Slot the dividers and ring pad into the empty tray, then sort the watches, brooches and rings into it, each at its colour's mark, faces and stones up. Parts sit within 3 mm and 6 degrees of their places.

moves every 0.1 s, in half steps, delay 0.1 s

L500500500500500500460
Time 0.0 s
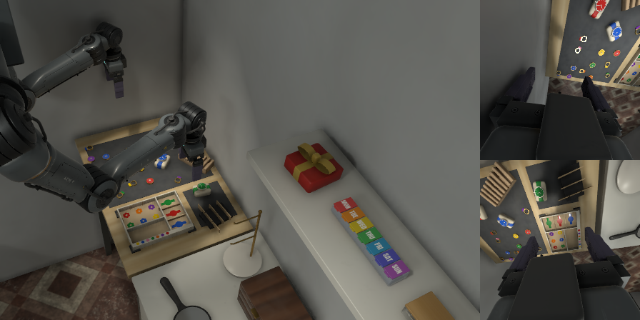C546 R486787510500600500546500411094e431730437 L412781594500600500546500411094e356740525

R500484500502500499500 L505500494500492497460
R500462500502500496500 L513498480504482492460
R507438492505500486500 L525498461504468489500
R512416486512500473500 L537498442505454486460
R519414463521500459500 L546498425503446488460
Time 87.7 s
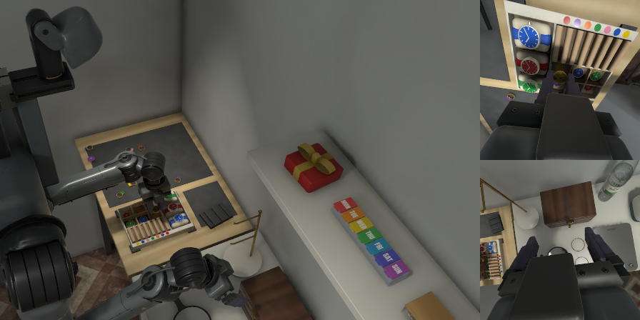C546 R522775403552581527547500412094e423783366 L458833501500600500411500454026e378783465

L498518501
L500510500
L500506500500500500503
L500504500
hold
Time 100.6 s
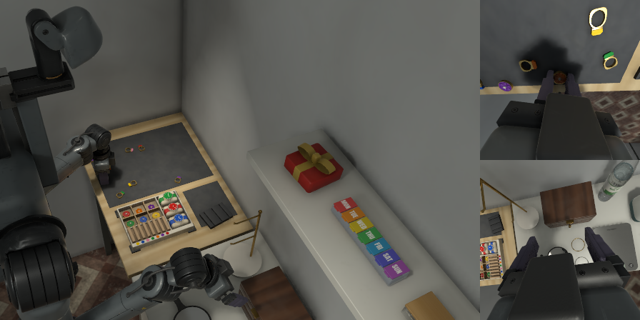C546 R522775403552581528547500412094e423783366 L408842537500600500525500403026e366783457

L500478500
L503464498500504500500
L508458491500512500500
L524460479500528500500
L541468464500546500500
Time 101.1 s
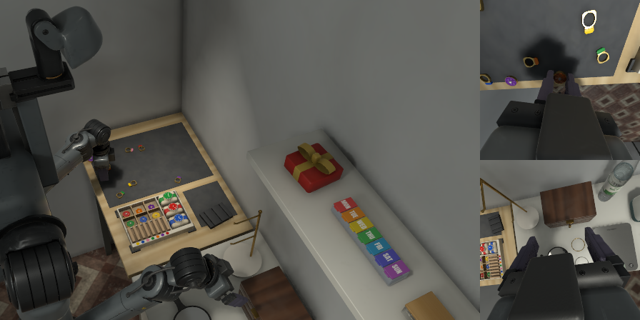C546 R522775403552581528547500412094e423783366 L408835537500600500521500402026e366783457

L559478448500560500500
L569488435498566501500
L575494431498570501500
L580496430499572498500
L578500434499570498500
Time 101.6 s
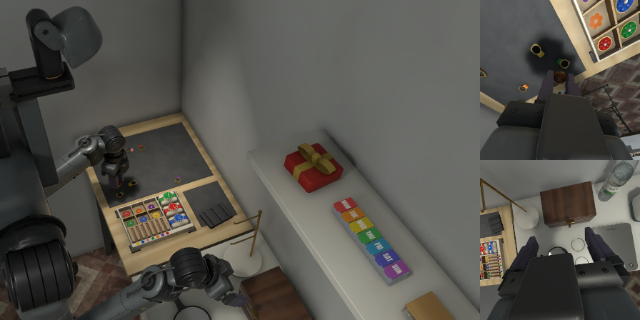C546 R522775403552581527547500412094e423783365 L424830522499600501465500406026e365782455

L570502440499568498500
L555504451499560498500
L541506464500550500500
L526510478500538500500
L514512489500528500500
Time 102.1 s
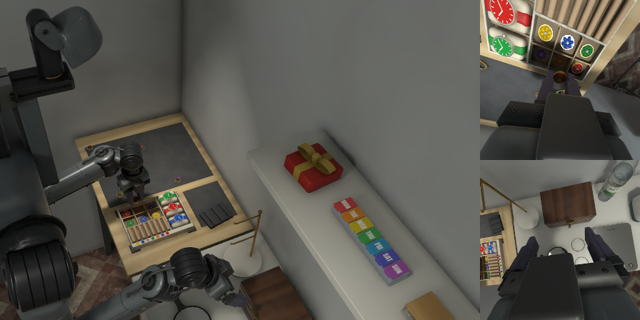C546 R522775403552581527547500412094e423783365 L441831507500600501418500442026e368783458

L505510494499514498500
hold
L500500500498500501500
hold
L500500500
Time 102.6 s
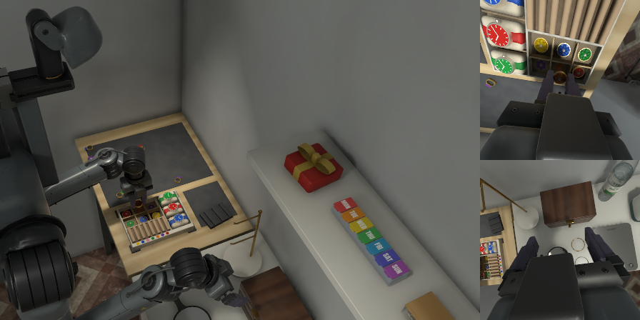C546 R522775403552581527547500412094e423783366 L443832505500600500411500454026e369783458

hold
hold
L500512500
L501524502
L498524501
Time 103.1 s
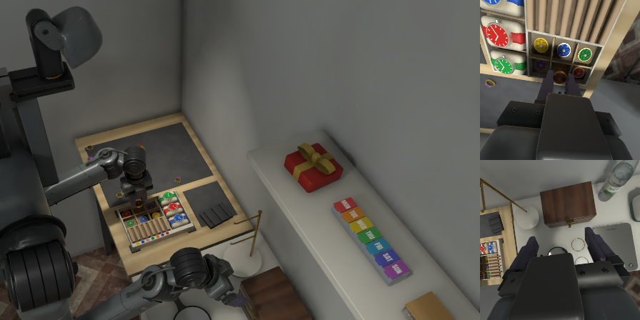C546 R522775403552581528547500412094e423783366 L443834505500600500411499453026e369783459

L498518501
L500512500
L500506500502500499510
L500502500500500500503
hold
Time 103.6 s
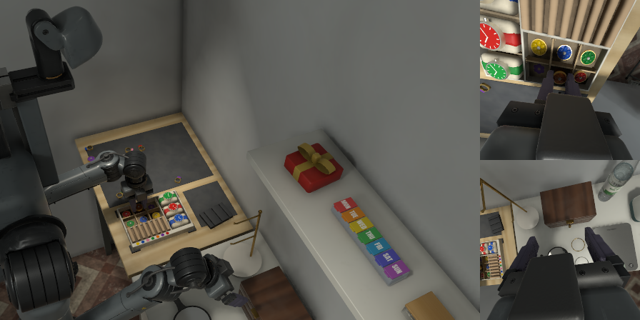C546 R522775403552581528547500412094e423783366 L443838506500600500412500453026e367783461

hold
hold
hold
hold
hold
L500490500
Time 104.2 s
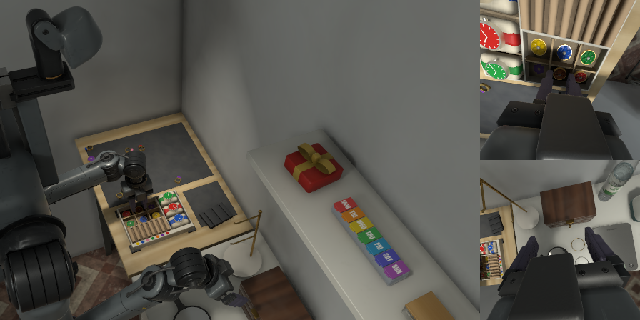C546 R522775403552581528547500412094e423783366 L443838506500600500412500453029e368783461

L498478501
L490472510504492502500
L478472524507482502509
L458478544510474503500
L443484561511464504500
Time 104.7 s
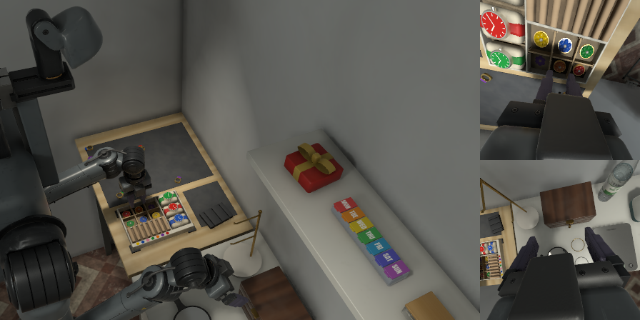C546 R522775403552581528547500412094e423783366 L441832508499600502415500448029e367783460

L431490575511458504500
L422494586510456500500
L419496589509456498500
L418496587506456498500
L418498587502456496500
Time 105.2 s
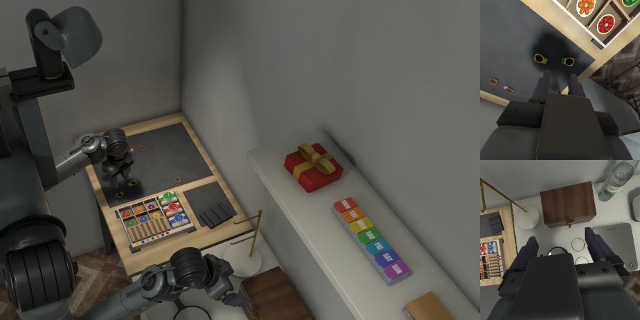C546 R522775403552581528547500412094e423783366 L422830529495599510441505420038e360783462

L418502587501456494500
L419504586498454494500
L423506583495452494500
L434508572492454493500
L448512557492458493500
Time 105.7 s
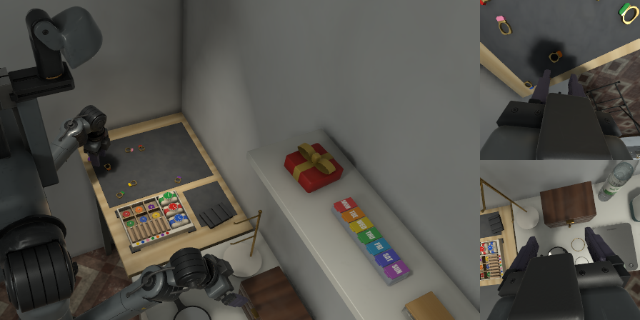C546 R522775403552581528547500412094e423783366 L397831554497600505485505401038e371784468

L465516537494466495500
L480518520495476496500
L492512509497488500500
hold
L500502500
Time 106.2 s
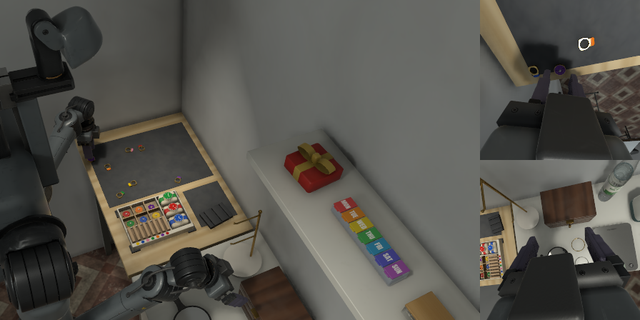C546 R522775403552581528547500412094e423783366 L391834562500600500508500400038e374784473

L500502500500500500500
L500502500
L500512500
L502526499
L502532499
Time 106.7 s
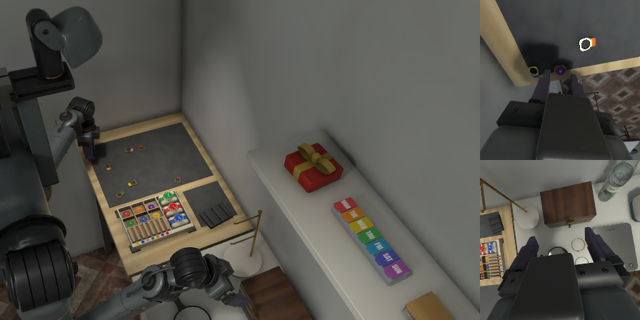C546 R522775403552581528547500412094e423783366 L390835562500600500509500400038e374784473

L500530500
L500522500
L500514500500500500485
hold
hold
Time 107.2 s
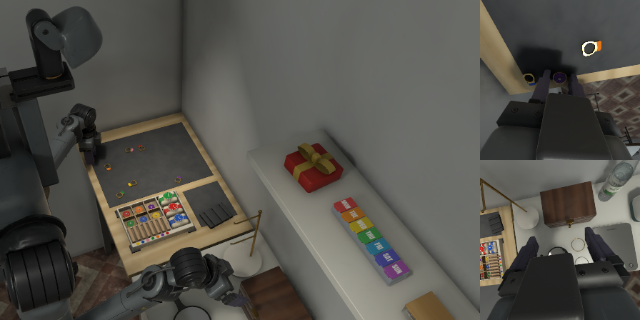C546 R522775403552581528547500412094e423783366 L391842561500600500508500400038e373784473

hold
hold
hold
hold
L500490500
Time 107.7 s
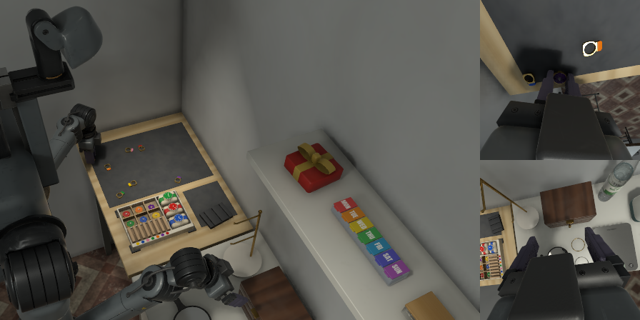C546 R522775403552581528547500412094e423783366 L391842562500600500508500400026e373784473

L500478500
L505464496500504500500
L514458489500510500500
L538462471500522500500
L564470449500536500500
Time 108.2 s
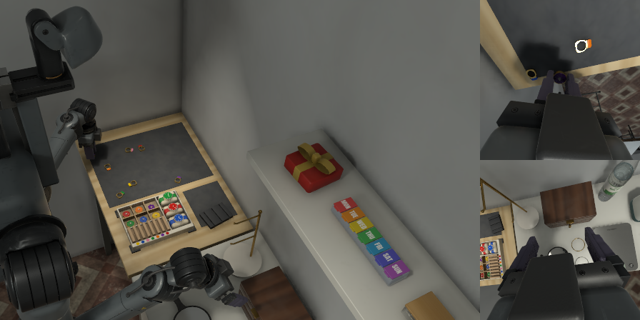C546 R522775403552581528547500412094e423783366 L395833559500600500500500400026e374784471

L582480433500544500500
L592488423499546498500
L598492421499544498500
L600496420500544500500
L598498421500544500500
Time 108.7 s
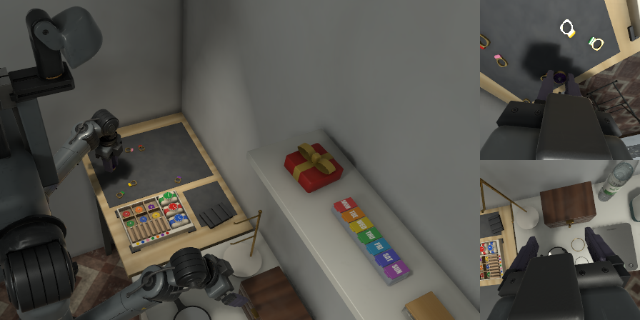C546 R522775403552581527547500412094e423783365 L420830538500600501459501409026e373783462

L598500421497546500500
L599500423497546500500
L598502424499548498500
L587504432499546498500
L572506443499544498500
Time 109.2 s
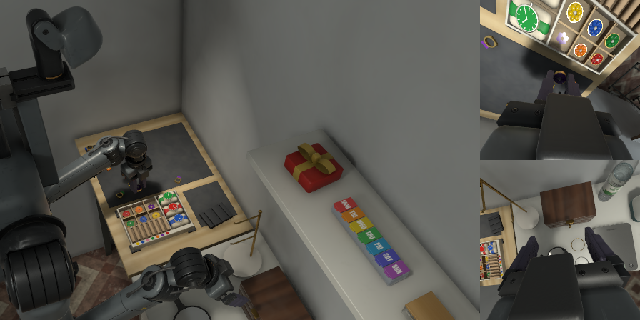C546 R522775403552581527547500412094e423783365 L443830519500600500426500432026e375783462

L551508461500536500500
L530510477500528500500
L513508490499516498500
hold
hold
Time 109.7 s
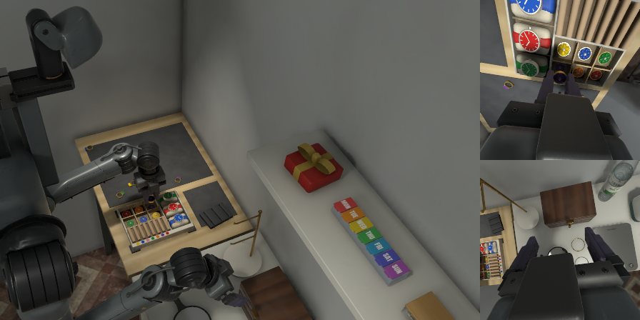C546 R522775403552581527547500412094e423783365 L453832511500600500411500454026e379783464

hold
L500514500
L500526500
L498524501
L500516500
